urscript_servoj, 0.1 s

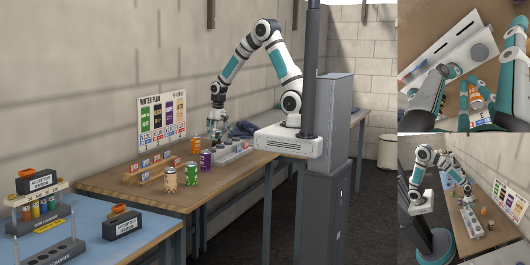R joints 10 23 117 -1 36 -14, 529 -87 131, 5 -2 -100, 100 8 5, 18, tips 0 -16 146, 108 -35 133, 10 14 147, -10 14 147, -108 -35 133. Torso joints 712. Base. Camera -679 1888 656, 54 -81 -21, -83 -56 0
servoj([0.1821, 0.4009, 2.0490, -0.0097, 0.6338, -0.2494])
rq_move(227)
set_thumb([0.000, -0.016, 0.146])
set_index([0.108, -0.035, 0.133])
set_middle([0.010, 0.014, 0.147])
set_ring([-0.010, 0.014, 0.147])
set_little([-0.108, -0.035, 0.133])
set_torso([0.712])
set_base([0.000, 0.000, 0.0000])

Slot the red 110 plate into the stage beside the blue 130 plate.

servoj([0.0526, 0.4367, 1.9832, -0.0188, 0.6782, -0.1219])
rq_move(226)
set_thumb([0.000, -0.016, 0.147])
set_index([0.112, -0.036, 0.129])
set_middle([0.010, 0.013, 0.147])
set_ring([-0.010, 0.015, 0.147])
set_little([-0.112, -0.036, 0.129])
set_base([0.000, 0.000, 0.0001])
